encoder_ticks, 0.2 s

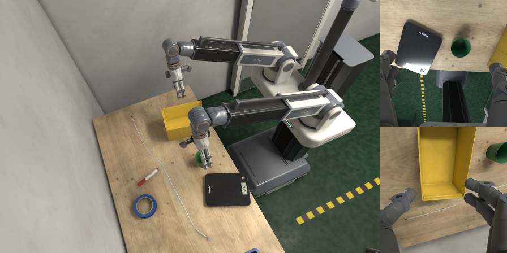R joints 8 111 207 14 -110 -90, 639 -193 275, 2 23 -97, 5 97 23, 68, tips 0 -48 146, 12 37 147, -12 37 147. L joints 0 112 263 0 -112 90, 684 170 303, 0 0 -100, 0 -100 0, 126, tips 0 75 145, 12 -74 147, -12 -74 147. Torso joints 683. Camera 872 612 1261, -17 -51 -85, -92 40 -5
2135,3307,207,2208,792,1027,68,0,-48,146,12,37,147,-12,37,147,2048,3323,263,2048,773,3072,126,0,75,145,12,-74,147,-12,-74,147,683

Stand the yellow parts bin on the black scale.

2164,3292,201,2263,803,1031,49,0,-39,146,12,25,147,-12,25,147,2048,3323,263,2048,773,3072,126,0,75,145,12,-74,147,-12,-74,147,683
